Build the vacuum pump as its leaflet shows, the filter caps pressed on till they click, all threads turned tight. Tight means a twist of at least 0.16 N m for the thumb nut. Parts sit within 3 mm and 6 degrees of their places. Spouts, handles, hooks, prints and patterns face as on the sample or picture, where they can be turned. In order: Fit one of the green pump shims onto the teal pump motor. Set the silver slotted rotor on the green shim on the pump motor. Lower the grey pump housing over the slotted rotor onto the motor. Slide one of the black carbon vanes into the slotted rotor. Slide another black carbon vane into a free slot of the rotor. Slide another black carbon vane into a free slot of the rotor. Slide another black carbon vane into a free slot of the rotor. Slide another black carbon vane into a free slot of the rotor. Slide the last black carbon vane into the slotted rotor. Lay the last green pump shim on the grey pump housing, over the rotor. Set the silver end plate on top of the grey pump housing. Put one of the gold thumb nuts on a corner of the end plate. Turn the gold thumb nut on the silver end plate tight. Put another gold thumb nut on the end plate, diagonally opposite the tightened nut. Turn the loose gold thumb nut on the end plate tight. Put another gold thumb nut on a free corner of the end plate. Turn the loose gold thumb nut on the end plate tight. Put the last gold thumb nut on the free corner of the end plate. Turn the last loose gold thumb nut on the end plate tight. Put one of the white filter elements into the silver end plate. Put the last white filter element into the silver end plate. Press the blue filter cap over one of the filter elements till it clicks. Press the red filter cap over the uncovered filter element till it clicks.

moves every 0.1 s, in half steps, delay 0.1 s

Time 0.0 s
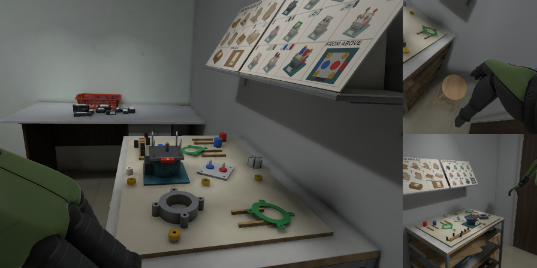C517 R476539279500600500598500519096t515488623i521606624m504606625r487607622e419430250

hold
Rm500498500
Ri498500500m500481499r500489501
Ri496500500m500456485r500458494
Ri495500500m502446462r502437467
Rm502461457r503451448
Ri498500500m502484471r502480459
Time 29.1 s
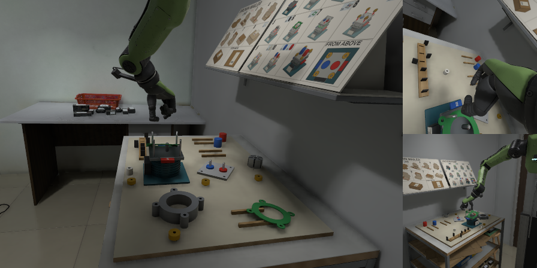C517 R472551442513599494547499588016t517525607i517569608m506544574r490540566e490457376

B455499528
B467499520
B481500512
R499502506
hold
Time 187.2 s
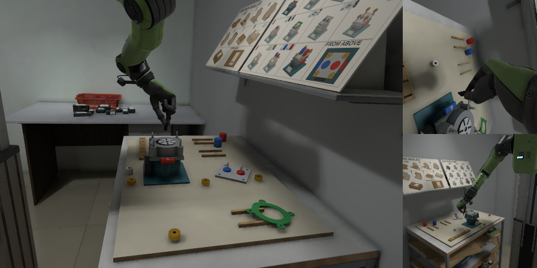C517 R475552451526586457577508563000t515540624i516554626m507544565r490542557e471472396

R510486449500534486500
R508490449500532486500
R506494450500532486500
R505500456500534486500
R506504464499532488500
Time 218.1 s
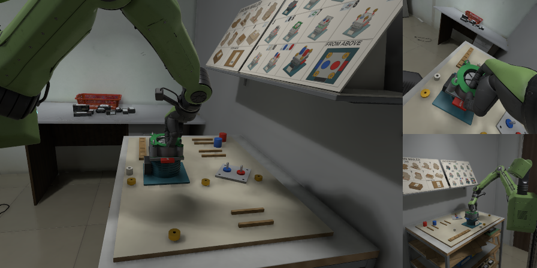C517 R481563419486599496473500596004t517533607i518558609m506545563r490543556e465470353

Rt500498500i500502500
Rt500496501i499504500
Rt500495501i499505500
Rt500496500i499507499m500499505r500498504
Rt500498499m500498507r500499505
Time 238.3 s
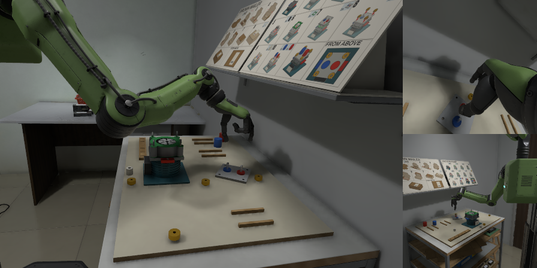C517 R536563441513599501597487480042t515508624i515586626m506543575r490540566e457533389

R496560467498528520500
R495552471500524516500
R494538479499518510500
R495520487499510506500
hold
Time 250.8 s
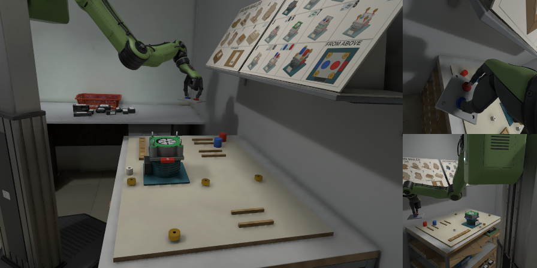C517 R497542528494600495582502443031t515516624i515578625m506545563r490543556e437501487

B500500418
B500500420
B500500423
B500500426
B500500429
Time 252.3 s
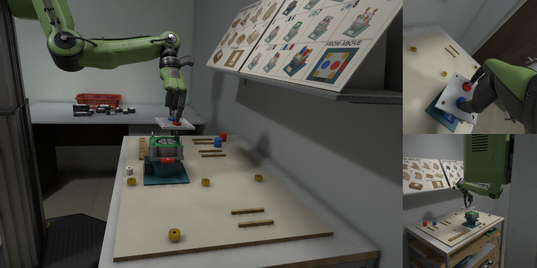C517 R483542432492600499534502406031t515516624i515578625m506545563r490543556e408501431

hold
hold
R493502495500508498500
R485506490499516494500
R478510483499522490500
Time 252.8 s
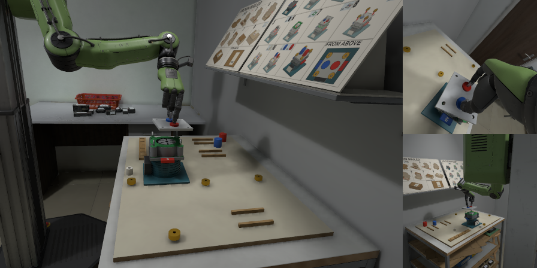C517 R481543431494600500528501404031t515516624i515578625m506545563r490543556e407501430

R476514481499524490500
R483516488499518492500
R493516495500512496500
R496510500
Rt503521496
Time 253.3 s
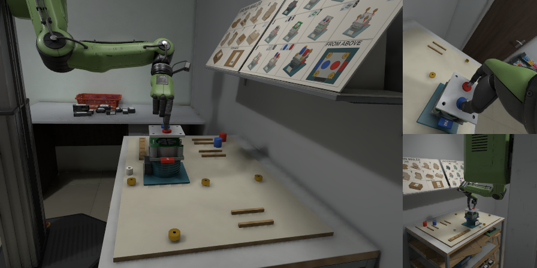C517 R478547428500600500514500401031t514516624i515578625m506545563r490543556e404502428

hold
hold
hold
R502504500500496500500
R502508500500494500500
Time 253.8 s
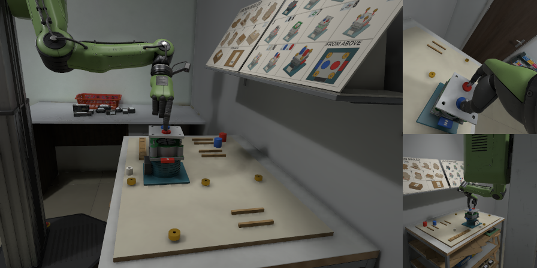C517 R478548428500600500515500401031t515516624i515578625m506545563r490543556e404502428

R500504500500496500500
hold
hold
hold
hold
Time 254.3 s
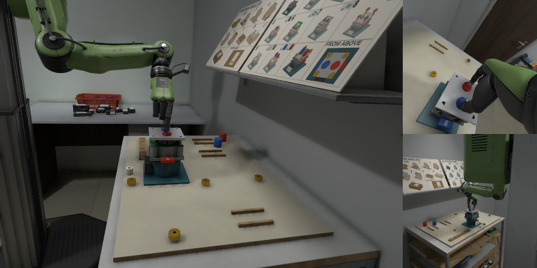C517 R478549428500600500517500401031t515516624i515578625m506545563r490543556e403502428

hold
hold
R500498502
hold
R500500502
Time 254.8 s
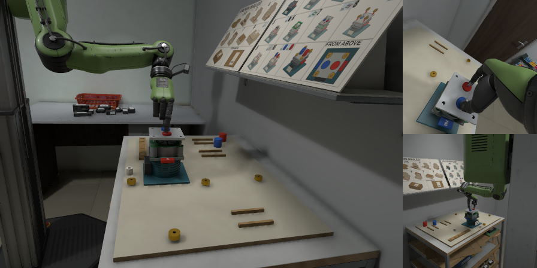C517 R478549428500600500517500401031t515516624i515578625m506545563r490543556e403502428

R500502502
R500504502e502508500
R500506502e500512500
R500506502e500510500
R500506500e500508500
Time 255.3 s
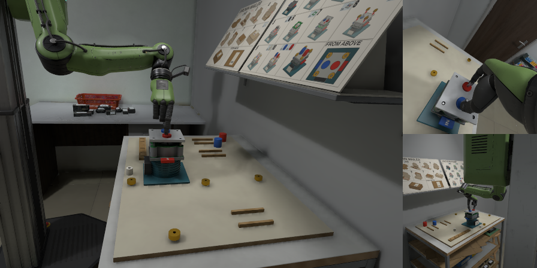C517 R478551428500600500517500401031t515516624i515578625m506545563r490543556e403504428

R500506500e500508500
R498506502e500508500
R500506502e500508500
R500506502e500508500
R500506502e500508500
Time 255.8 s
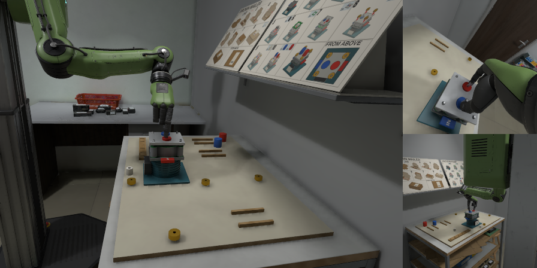C517 R478553428500600500517500401031t515516624i515578625m506545563r490543556e403507428

R500504502
R500502502
R500500502
hold
R500500500
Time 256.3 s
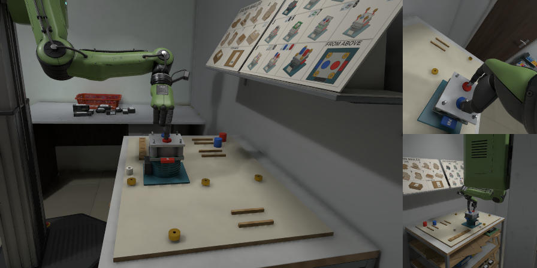C517 R478554428500600500517500401031t515516624i515578625m506545563r490543556e403507428

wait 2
R500502500t501517497i502483497
Rt500506499i500494499
Rt500499500i500501500
Rt500498500i500502500
R498500502t500497500i500503500
R498500502t500497500i500504500
Rt500494500i500505500m500499505r500498504
Rt500496500m500499506r500497506
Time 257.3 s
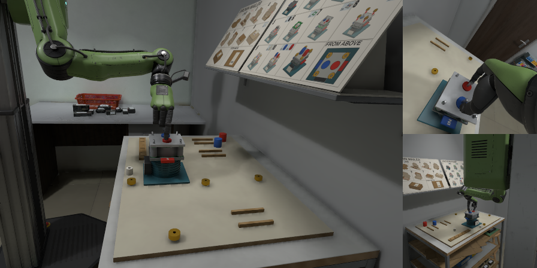C517 R478554428500600500517500401038t515511624i515583625m506545563r490543556e403508428

Rm500500506r500497507
Rm500500506r500499505
Rm500499505r500500504
Rm500499504
hold
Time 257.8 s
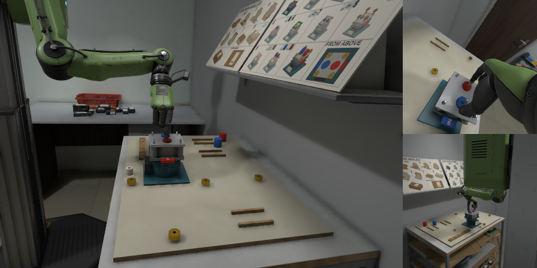C517 R478554428500600500517500401042t515508624i515585625m506543573r490540565e403508428

hold
R500472502496500500500t500508500i500492500
R502448504494498501500t500512500i500487500
R502454514495486506500t500512500i500488500
R503474528499472510500t500509500i500495500
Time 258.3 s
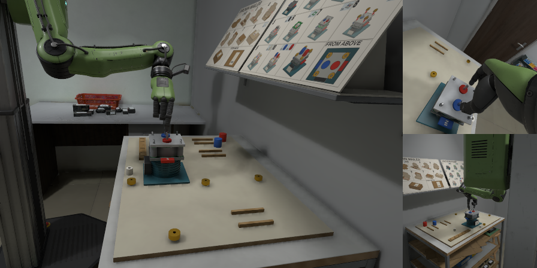C517 R478547429498600498521498402026t515518624i515574625m506543574r490540566e405506427

R505486547503466510500t500501500i500496500
R507492559507466511500t500502500
R511494566509466513500i500497500
R512494570509466513500t501509498i501491498m500500498r500500498
R512496568509466511500t500502500i500497500m500501500r500500501
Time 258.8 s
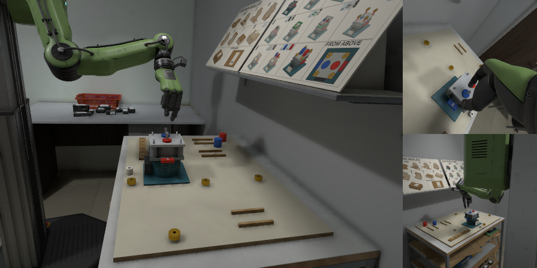C517 R480544444487599502551508415017t515524624i515568625m506543573r490540565e407509434

R509496563507466511500t500499500i500502500m500500501r500500501
R505494559507466511500i499505501
R503490559505466511500
R500488550505472507500
R498490538504480502500
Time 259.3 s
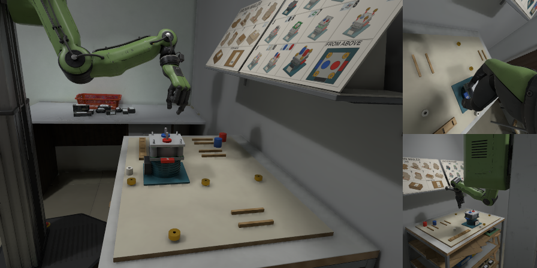C517 R481541460477597502574519435019t515523624i515570625m506543574r490540566e410512444

R496494522
hold
R500500502500500500500
hold
B500500498
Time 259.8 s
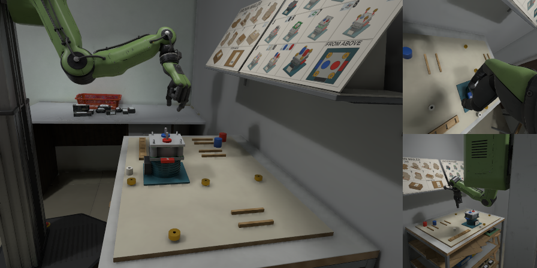C517 R481541463477597502577520439019t515523624i515570625m506543574r490540566e410513446

B500500492
B500500481
B500500467
B500500454
R498500498 B500500444
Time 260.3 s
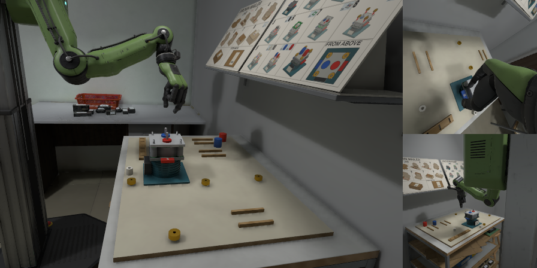C517 R476541450477597504570520432019t515523624i515570625m506543574r490540566e404512439

B500500436
B500500430
R500500500 B500500427
B500500426
B500500427
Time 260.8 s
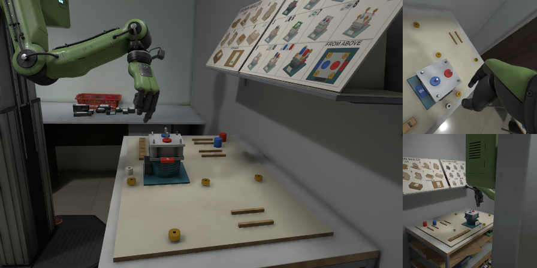C517 R458541415479597510550520416019t515523624i515570625m506543574r490540566e385512424

B500500432
B500500439
B500500448
B500500459
B500500472
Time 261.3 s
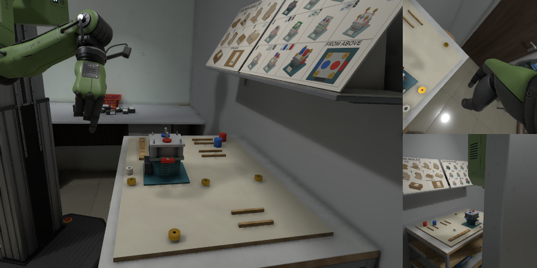C517 R436541391482597514530520407019t515523624i515570625m506543574r490540566e367513416

B500500485
R502500502
hold
hold
hold
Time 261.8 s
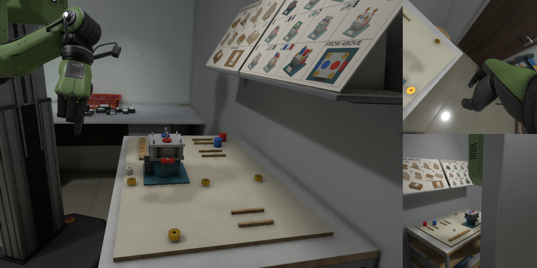C517 R433541389482597515528520406019t515523624i515570625m506543574r490540566e365513415

hold
R509514505500492498500
R519530512501482494500
R526544521501474492500
R532552524501470490500
R533556526499468490500
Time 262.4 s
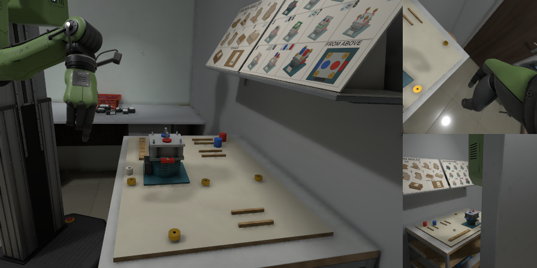C517 R438548392484598513542519411019t515523624i515570625m506543574r490540566e363515420

R535558528499468488500
R535558528499468488500
R535558530497468490500
R535558532497468490500
R535558532495468487500
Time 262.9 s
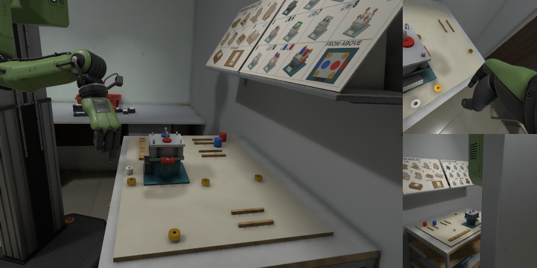C517 R447564399490599508569512429019t515523624i515570625m506543574r490540566e362519428

R534558534493468487500
R532558536493470487500
R527548529493476489500
R520534522495482493500
R511516513
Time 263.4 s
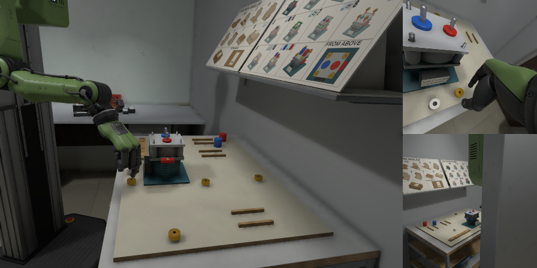C517 R456579407499600501586501449019t515523624i515570625m506543574r490540566e364521436

R504504504
R502498500500500498500
R500500500
hold
R500502500
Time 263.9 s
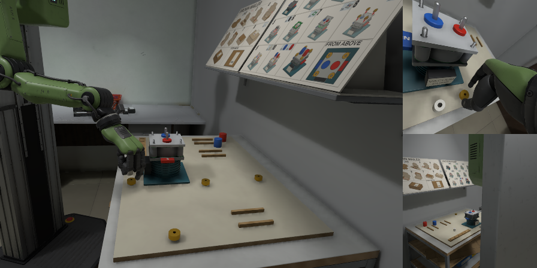C517 R457580408500600500587500451019t515523624i515570625m506543574r490540566e364521436

R500518500500498502500
R500532500
R500524500500498500500
R500508500
hold
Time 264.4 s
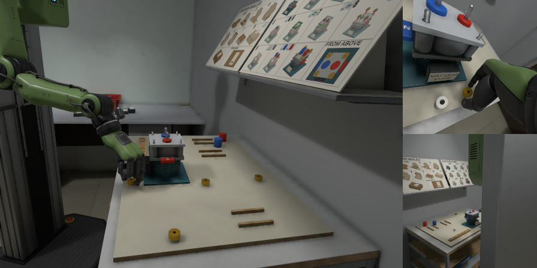C517 R457585408500600500588500453019t515523624i515570625m506543574r490540566e366521436

hold
hold
hold
R500502500
hold
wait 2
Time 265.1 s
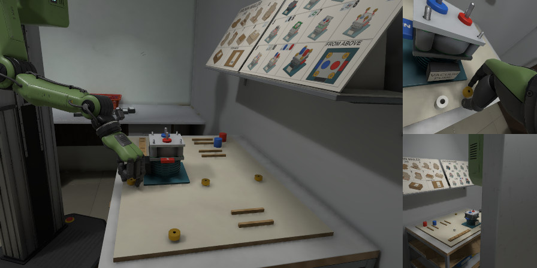C517 R457585408500600500588500453019t515523624i515570625m506543574r490540566e366521436

Rt500504501i500495500
hold
Rt500505500i500494500
Rt500506500i500494500
Rt500505500i501494500
Rt500503499i501496499
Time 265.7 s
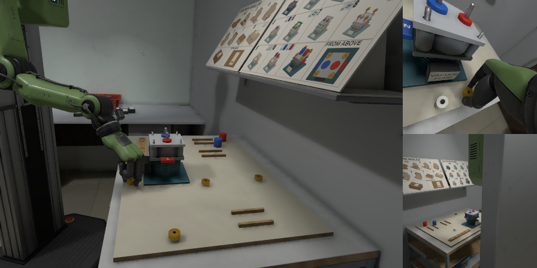C517 R457585408500600500588500453010t515528625i515564626m506543574r490540566e366521436

Rt500508497i501491497m500500498r500500498
Rt501514495i502487495m500500497r500500497
Rt501515496i502486496m500500497r500500497
Rt501515496i502486496m500500497r500500497
Rm500500497r500500497
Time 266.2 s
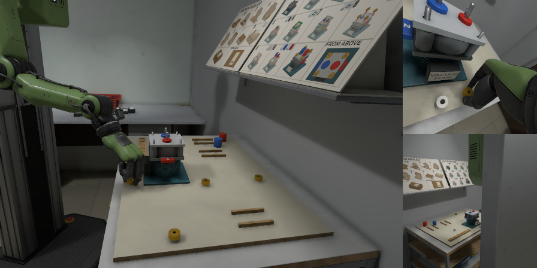C517 R457585408500600500588500453009t516530624i515563626m506543571r490540563e366521436

Rt501514496m500500497r500500497
Rm500500497r500500497
R500486500
R500460500498502500500m500500497r500501497
R502432500
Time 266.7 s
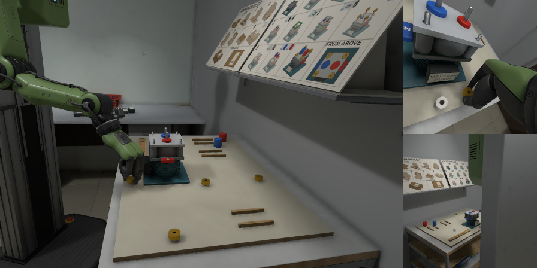C517 R457581408500600500588500452009t516530624i515563626m507544567r490541558e365521436

R506412501496500502500m500500497
R511402505495498506500m500501498r500501499
R519400510497496506500
R534410520500494502500
R553426532502492496500
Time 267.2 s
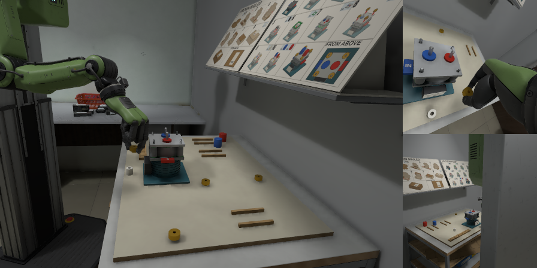C517 R461556410498600497589501455009t516530624i515563626m507545564r490542556e369520435

R555454532505492494500
R541490525504494498500
R522510515
hold
hold
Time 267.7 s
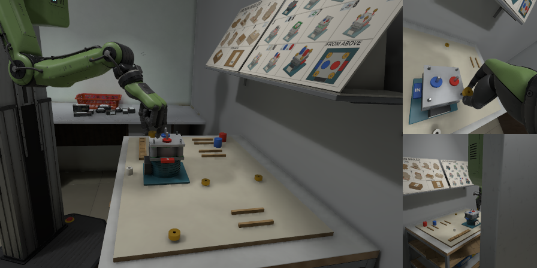C517 R471552415499600500591500459009t516530624i515563626m507545564r490542556e378518438

R500500500
hold
hold
R502500502498498498500
R502502502
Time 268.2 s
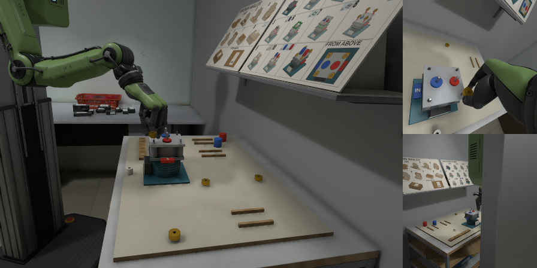C517 R471552415500600499591499459009t516530624i515563626m507545564r490542556e377518438

R502506502498498498500
R502508502
R502510502500500498500
R500510502
R500510500
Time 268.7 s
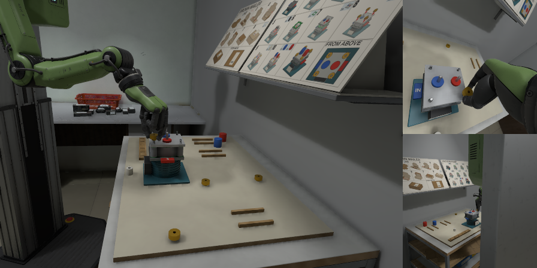C517 R471554416502600499592498460009t516530624i515563626m507545564r490542556e377518439

R500510500500498500500
R500510500
hold
R500502500500500500500
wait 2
Rt500508498i501491497m500500499r500501500
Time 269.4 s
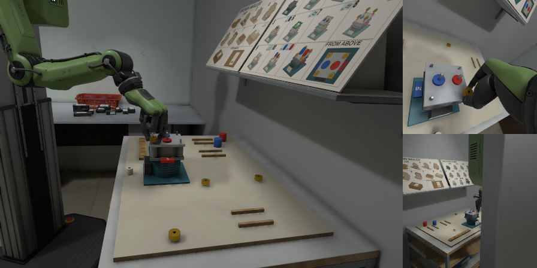C517 R471556416502600499592498460011t515528624i515564626m507545563r490543556e376518439

R500504500t500501500i500498500m500500499r500501500
Rt500499500i500501500m500500501r500499500
Rt500498500i500502500m500500501r500499500
Rt500497500i500503500
R500502500t500496500i500505500m500500501r500500502
Rm500498504r500499505
Rt500499500m500499507r500499505
Rm500499507r500499506
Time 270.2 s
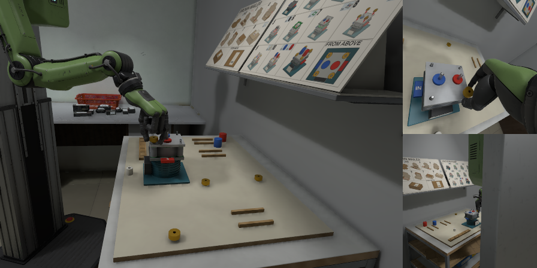C517 R471556416502600499592498461017t515524624i515569626m507543568r490541561e376518439

Rm499501505r500499505
Rm499500502
Rm500500502r500500502
R497498508m500500502
R491494529504496502500
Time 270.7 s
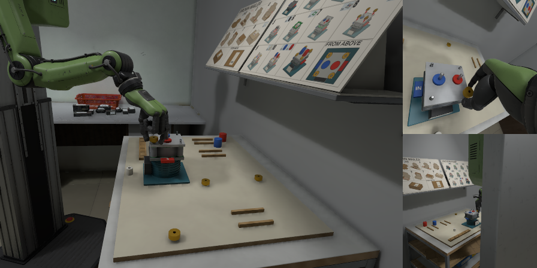C517 R471556417502600499592498461017t515524624i515570626m506543574r490540566e376519439

R486494533504496504500
R492496503502502504500
R491500475498506502500i500497499
R482502466496506502500i500496499
R486502466496506502500i500494499
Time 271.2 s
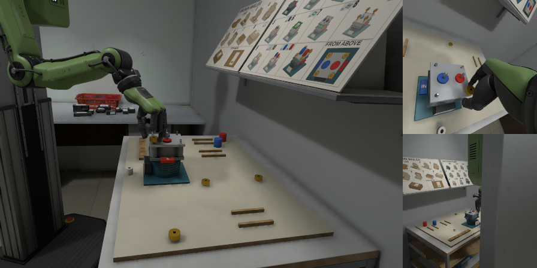C517 R468555416500600499591500460019t515524624i515574626m506543574r490540566e374519439

R516500468i500493499
R540498480i500496499
R533500510502498500500i499500500
R519500530504494498500i500502500
R518498536504494498500
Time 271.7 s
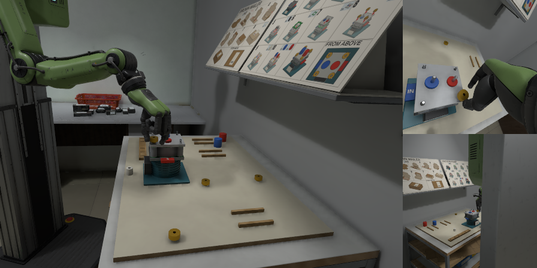C517 R474555414499600500592501460021t511520624i515568625m506543574r490540566e380517438

R510498533504494498500t505505500
R480500530t505507499
R460502516
R469502490498504500500t500501500
R483500470496506500500t499499500
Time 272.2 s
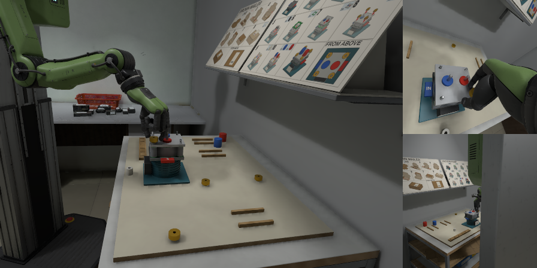C517 R470555420500600501592500461017t516526624i516571625m506543574r490540566e376519441

R482502466496506502500i499498500
R486502466498506502500i499495500
R516500468498504502500i500494500
R540498480i500497500
R533500510502496500500i500499500
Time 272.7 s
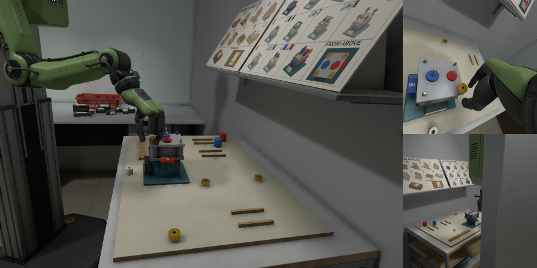C517 R473555412499600499591500458017t515524624i515569626m506543574r490540566e379517437

R518500532504494498500
R518498536504494498500i500501500
R510500533502494498500t506505501
R480500530502496498500t505507500
R460502516500500500500
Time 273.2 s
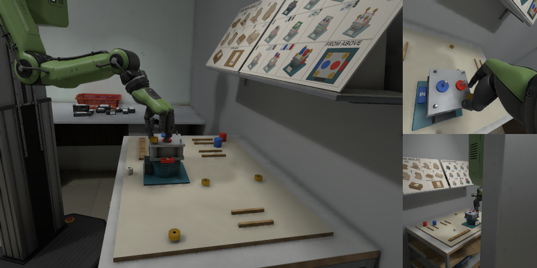C517 R473555420500600501593500463017t516524625i515570626m506543574r490540566e379518441

R469500490498504500500t500501500
R483498470498506500500t499499500
R482502466496508502500i499498499
R488502466i499494499
R516500468498504502500i499493499
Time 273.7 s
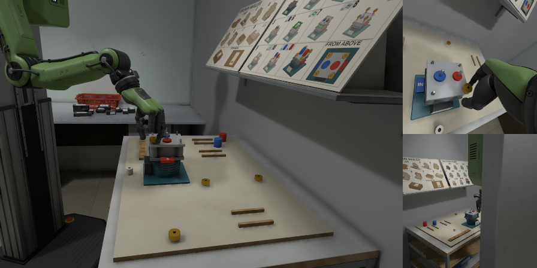C517 R468556414500600499591500458018t515525625i515571626m506543574r490540566e374519438

R540498480i500497500
R533500510502496500500i500499500
R518500532502494498500i500501500
R518498538504494498500
R510500533504494498500t505505500
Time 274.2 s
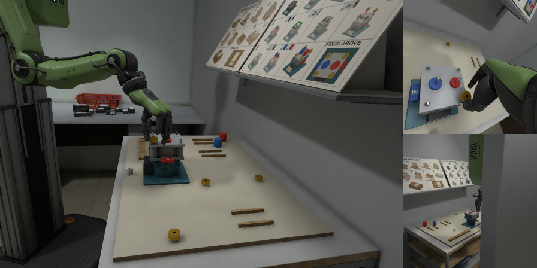C517 R474555417500600501592501461022t512519625i515569625m506543574r490540566e381517439

R480500530t505507499
R458502515t502504499
R469500490498504500500t500501500
R483498470496506502500t499499500
R482502466496506502500
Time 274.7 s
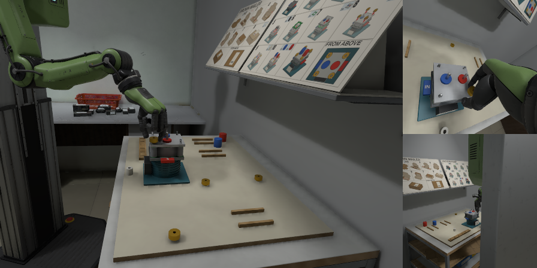C517 R469555417500600499592500460019t516525624i515574626m506543574r490540566e375519440

R488502466498506502500i500494499
R516500468498504502500i500493499
R538498480
R533500510502496500500i500499500
R518502532504494498500i500501500
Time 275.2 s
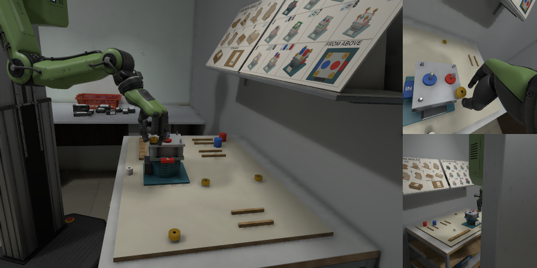C517 R473556413499600499591501459019t511522624i515568625m506543574r490540566e380517437

R518500536504494498500
R510498533504494498500t506505500
R480500530t505506500
R460502516t502503500
R469500490498504500500t499500500
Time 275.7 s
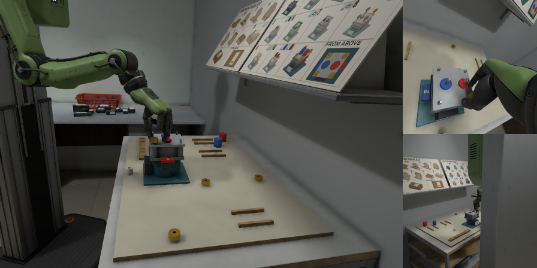C517 R471556420500600501593501462016t516525624i515569625m506543574r490540566e376519442

R483498470496506500500
R482502466496506502500
R485502474498506502500i500495499
R509502495500500502500i500494499
R527500511502496500500i500494500
